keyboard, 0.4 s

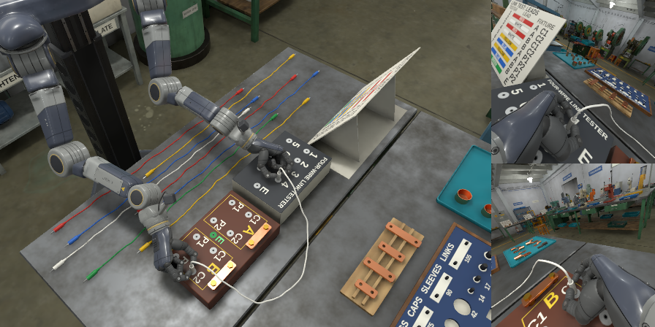R -142 992 432, 75 61 -27, -28 -8 -96, 6, tips 21 32 107, 19 60 108, 6 45 63, -10 44 56, -22 42 50. L 97 964 710, 26 57 -78, -94 -3 -34, 5, tips 18 -33 107, 19 -60 107, 6 -45 63, -10 -44 55, -22 -42 50. Base. Camera 1058, 0 78 62, 100 1 0

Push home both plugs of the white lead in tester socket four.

R> d3 r4 i1 q1 j1 z2 thumb -2 2 -1 index -1 1 0 middle 0 0 6 ring 0 -4 5 little 0 -1 4 L> d1 r4 s2 i3 j1 thumb -1 0 -1 index -1 -2 0 middle 0 2 8 ring 1 2 7 little -1 1 4
